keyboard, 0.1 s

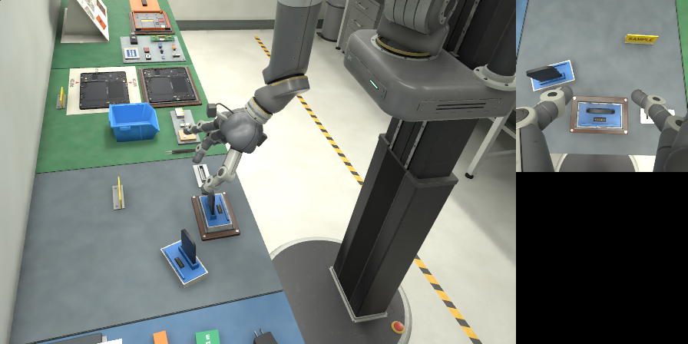R -62 612 727, -58 80 -17, -29 -1 96, 84, tips 0 -54 176, 30 125 157, 0 53 178, -30 124 158. Base. Camera 771, 7 64 77, 99 -10 0

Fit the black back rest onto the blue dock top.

> a10 r9 s3 z16
